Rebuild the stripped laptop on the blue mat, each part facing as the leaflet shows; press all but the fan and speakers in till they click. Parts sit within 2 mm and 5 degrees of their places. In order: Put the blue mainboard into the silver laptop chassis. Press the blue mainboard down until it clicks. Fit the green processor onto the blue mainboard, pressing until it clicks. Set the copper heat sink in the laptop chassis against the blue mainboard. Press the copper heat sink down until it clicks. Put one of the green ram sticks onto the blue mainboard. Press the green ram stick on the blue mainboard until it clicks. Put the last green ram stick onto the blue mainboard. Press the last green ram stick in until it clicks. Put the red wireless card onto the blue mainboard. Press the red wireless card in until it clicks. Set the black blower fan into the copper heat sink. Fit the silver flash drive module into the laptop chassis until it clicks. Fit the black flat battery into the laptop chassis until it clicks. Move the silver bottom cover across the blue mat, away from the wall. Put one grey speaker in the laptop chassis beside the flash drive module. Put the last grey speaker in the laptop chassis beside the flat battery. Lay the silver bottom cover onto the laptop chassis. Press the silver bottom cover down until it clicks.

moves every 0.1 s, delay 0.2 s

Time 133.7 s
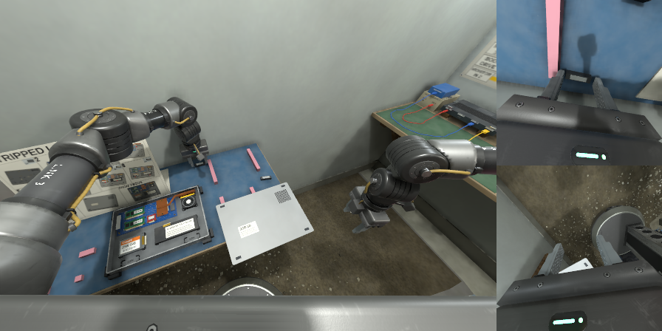C550 R587642309500600500505500400062e641551295 L441656384497600509406500467054e417566328 E500550

L500504500
hold
hold
hold
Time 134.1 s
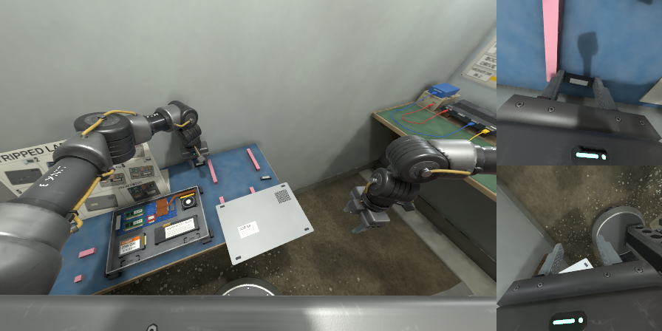C550 R587642309500600500505500400062e641551295 L441659384497600509406500467054e417568328 E500550

L500500500500500500482
hold
hold
hold
hold
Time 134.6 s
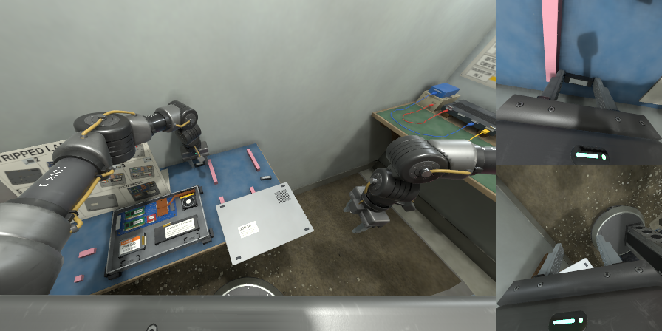C550 R587642309500600500505500400062e641551295 L441659384497600509406500467052e417568328 E500550

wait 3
L500493500
L500485500
L499473499500502500500
L499468496500505501500
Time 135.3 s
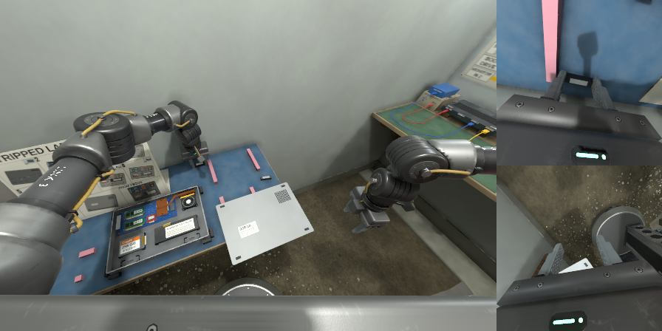C550 R587642309500600500505500400062e641551295 L441658384497600509406500467049e417567328 E500550

L498470489499514501500
L496481480498524502500e478480496
L494491471498536503500
L492497465497544503500
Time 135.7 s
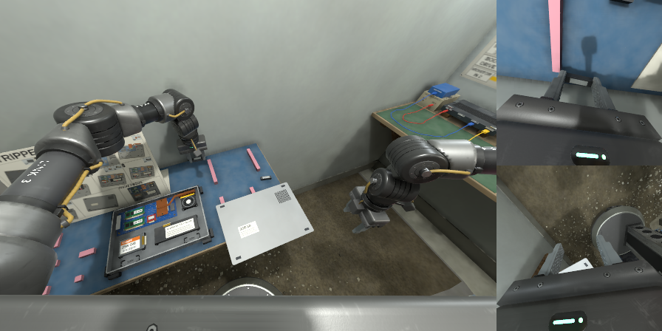C550 R587642309500600500505500400062e641551295 L441647382497599509403499475049e412560328 E500550

L492500461497549503500
L492500461497550503500
L492500460497550503500
L492500461497550503500e478489491
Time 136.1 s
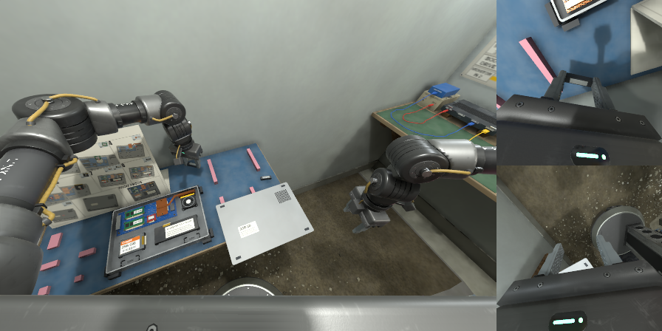C550 R587641309500600500505500400062e641551295 L439645369497600508405495530049e400555324 E500550

L492500461497551503500
L492500461497551503500
L492501460497551502500
L492500460497550502500
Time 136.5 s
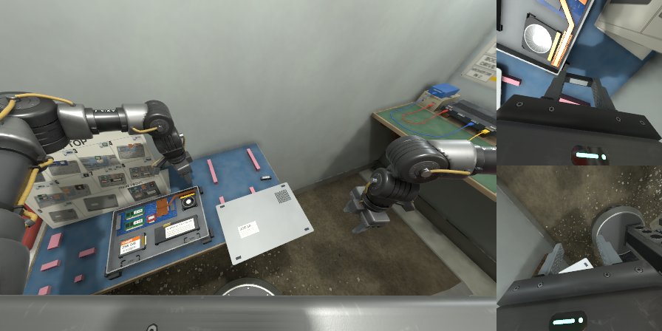C550 R587642309500600500505500400062e641551295 L436645354498600506447494584049e390551320 E500550

L491500460497551502500e485493490
L492500460498551502500e485493490
L492500461498550501500e484495489
L492500460498551501500e485499489
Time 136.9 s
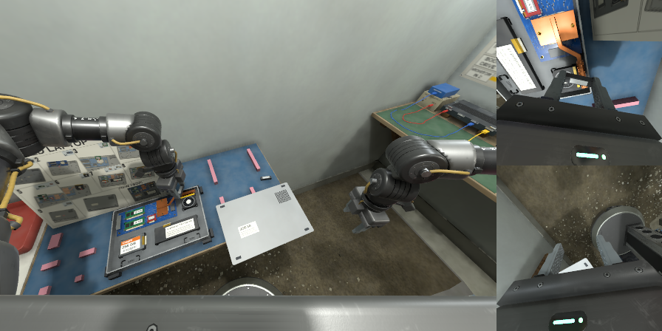C550 R587642309500600500505500400062e641551295 L432645338498600504514496599049e383549315 E500550

L492500461498551501500e487500490
L492500461498550501500e487501490
L492500464498547500500e488502490
L493500468498542500500e489501491
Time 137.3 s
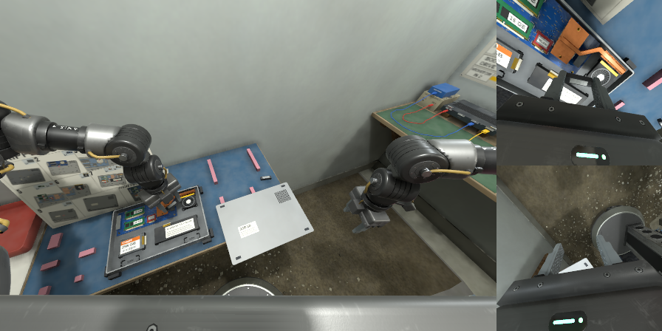C550 R587641309500600500505500400062e641551295 L429645322499600503574499567049e377548311 E500550

L495501476498531500500
L497500484499520500500
L499499493499510500500
hold
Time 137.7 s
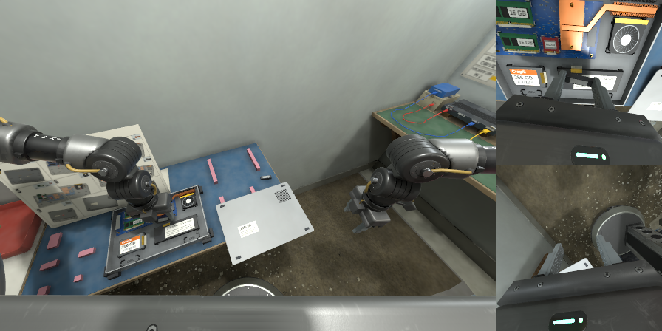C550 R587641309500600500505500400062e641550295 L427645310500600501599500516049e373548308 E500550

L500500500500500500500
hold
L500500500
B500500504
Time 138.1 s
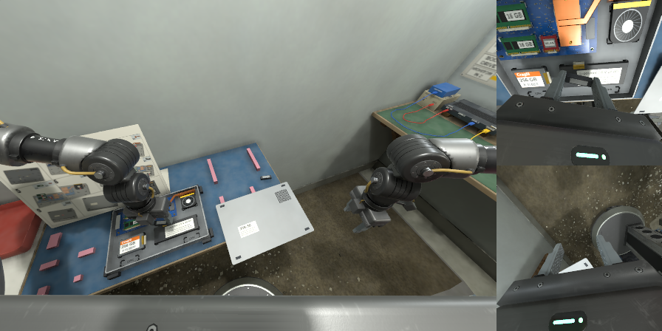C550 R587641309500600500505500400062e641550295 L426644308500600500600500507049e373548307 E500550

B500500517
B500500536
R498499501 L498500499 B500500553
R497499501 B500500564
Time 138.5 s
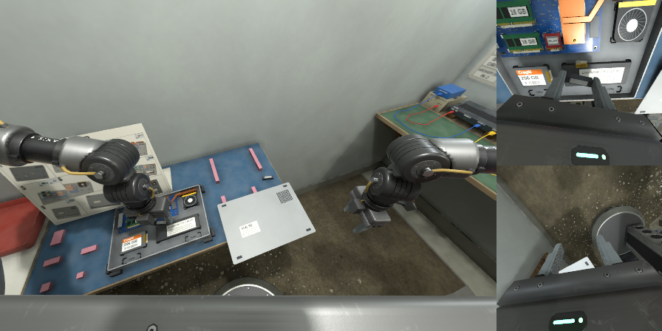C550 R587641309500600500505500400062e642550293 L426644308499600500600500508049e373548309 E500550

B500500567
B500500563
B500500554
B500500539
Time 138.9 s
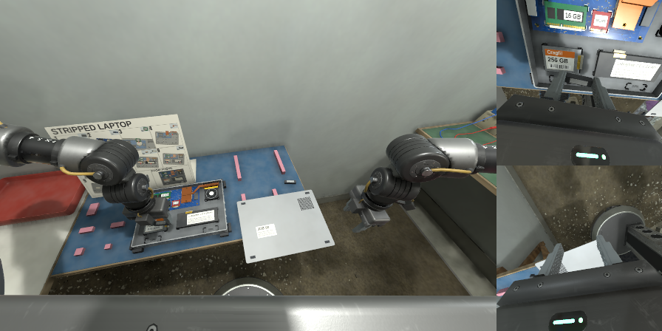C550 R587641309500600500505500400062e643550292 L426645307500600500600500508049e375548310 E500550

L501500500 B500500519
R501500499
R502500499 L502500501
hold
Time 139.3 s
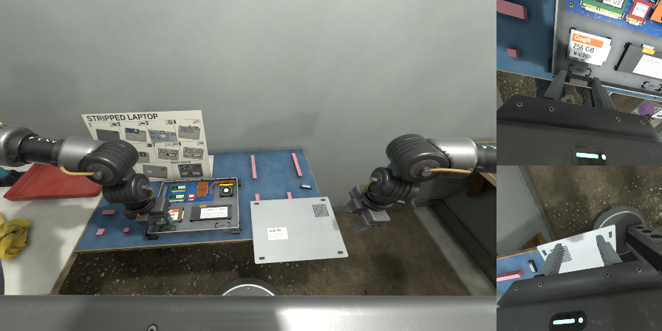C550 R587641309500600500505500400062e641550295 L426645308500600500600500508049e373548307 E500550

hold
hold
L499514498494500499500
L499526497489500499500
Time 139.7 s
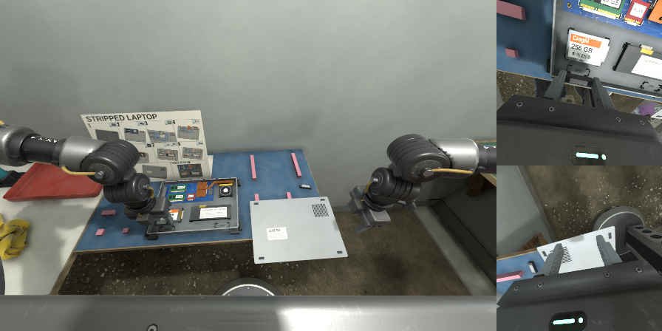C550 R587641309500600500505500400062e641550295 L426645308500600500600500508049e372548307 E500550

L499523498491500499500
hold
hold
hold
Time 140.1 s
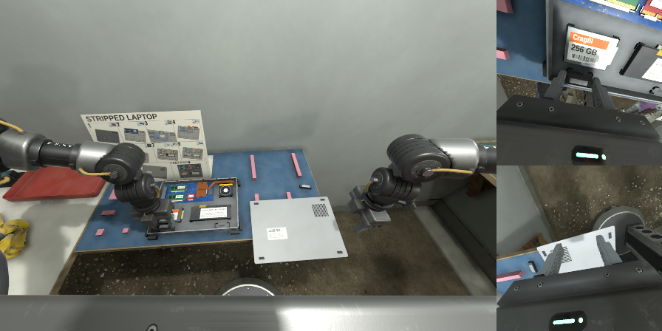C550 R587641309500600500505500400062e641550294 L426652307501599490600500507049e373553307 E500550

hold
L500500500
L500501500
L500503500
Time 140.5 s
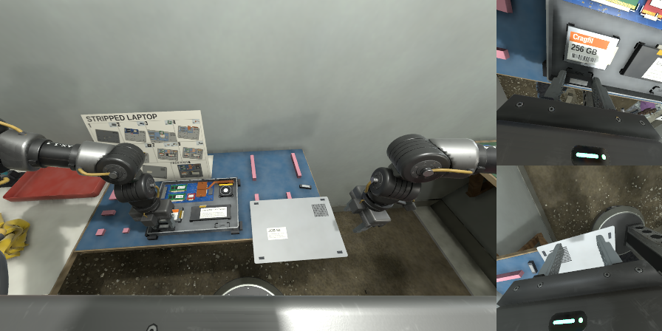C550 R587641309500600500505500400062e641550295 L426652307501600490600500507049e373554308 E500550

L501504499
L501506499
L501507500
L500507500
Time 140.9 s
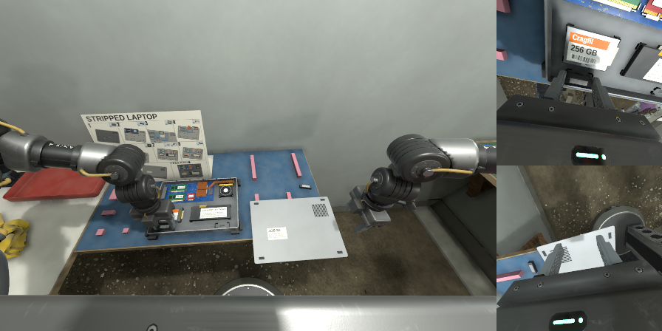C550 R587641309500600500505500400062e641550295 L426653307501600490600500507049e373554308 E500550

L500506500
L499505500
L500503500
L500502500
